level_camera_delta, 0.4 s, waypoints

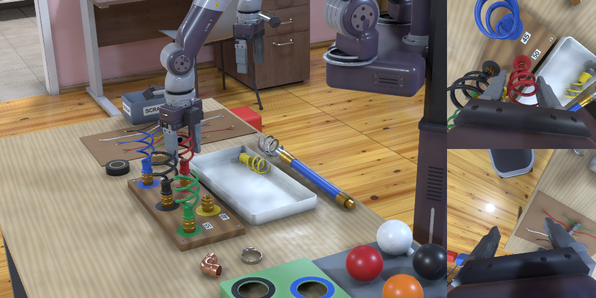R 52 625 2048, 0 100 0, -47 0 -88, 94. L -120 691 1587, 0 100 0, 68 0 73, 61. Camera 803, -2 40 92, 100 4 0

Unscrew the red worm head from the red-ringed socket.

R499500500500500500500 L500500501501613500500
